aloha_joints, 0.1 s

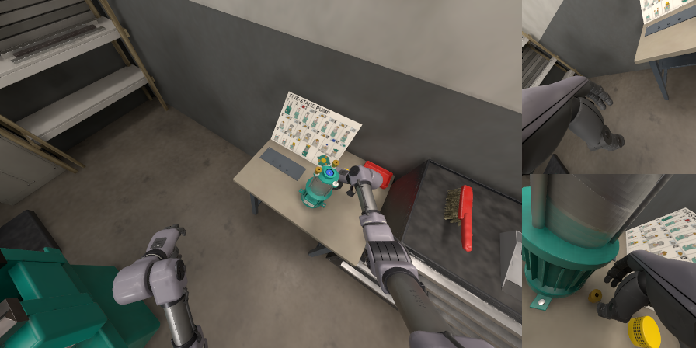R joints 26 24 57 51 -61 -54, 567 -422 822, 0 0 -100, 84 54 0, 40, tips 15 20 124, 23 74 125, 5 75 125, -11 40 66, -27 38 59. L joints -15 -8 140 -7 -88 -9, 346 262 984, -1 6 -100, -100 2 1, 60, tips 15 -10 125, 24 -84 126, 5 -84 125, -14 -85 122, -36 -84 109. Torso joints 547. Base. Camera 225 -9 1643, 48 -7 -87, -14 -99 0
[-0.260, -0.134, 2.444, -0.117, -1.543, -0.151, 0.62, 0.015, -0.010, 0.125, 0.024, -0.084, 0.126, 0.005, -0.084, 0.125, -0.014, -0.085, 0.122, -0.036, -0.084, 0.109, 0.457, 0.413, 0.994, 0.885, -1.066, -0.947, 0.41, 0.015, 0.020, 0.124, 0.023, 0.074, 0.125, 0.005, 0.075, 0.125, -0.011, 0.040, 0.066, -0.027, 0.038, 0.059, 0.547, 0.000, 0.000, 0.000]

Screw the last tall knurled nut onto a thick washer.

[-0.260, -0.133, 2.444, -0.116, -1.543, -0.151, 0.62, 0.015, -0.009, 0.125, 0.024, -0.084, 0.126, 0.005, -0.084, 0.125, -0.014, -0.085, 0.122, -0.036, -0.084, 0.109, 0.441, 0.390, 0.977, 0.854, -1.014, -0.926, 0.42, 0.015, 0.019, 0.124, 0.023, 0.074, 0.125, 0.005, 0.075, 0.125, -0.011, 0.040, 0.066, -0.027, 0.038, 0.059, 0.547, 0.000, 0.000, 0.000]
